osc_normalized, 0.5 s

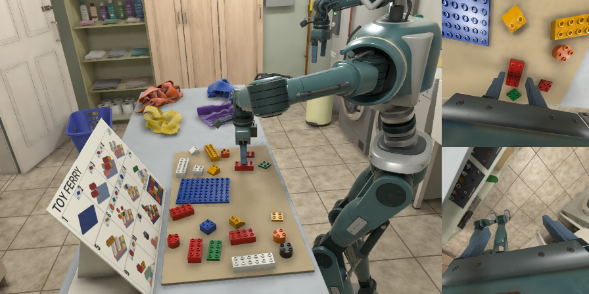R 346 -333 249, 0 0 -100, 0 -100 0, 110. L 391 282 56, 0 -1 -100, 46 -89 1, 45. Base. Camera -108 1189 644, 48 -74 -47, -85 -52 -5

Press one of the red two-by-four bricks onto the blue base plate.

[0.000, 0.000, 0.000, 0.000, 0.000, 0.000, -1.00, 0.007, 0.006, -0.160, -0.001, 0.002, 0.013, 0.19, 0.000, 0.000, 0.000]
